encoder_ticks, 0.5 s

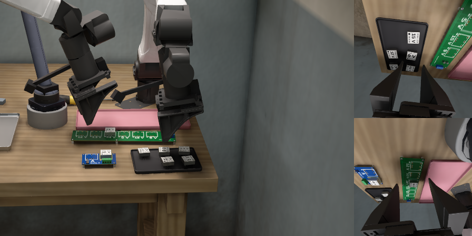R joints 78 3 115 43 98 13, 139 9 62, 20 29 -93, -89 46 -5, 68. L joints 37 18 96 66 101 84, 330 84 60, 11 15 -98, -73 68 2, 43. Camera 1153 -797 636, -61 68 -41, 73 68 5
2936,2083,3356,2534,3162,2201,68,2467,2255,3141,2796,3196,2999,43

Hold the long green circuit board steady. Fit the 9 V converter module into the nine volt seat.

2953,2022,3427,2498,3213,2385,68,2467,2255,3141,2796,3196,2999,43
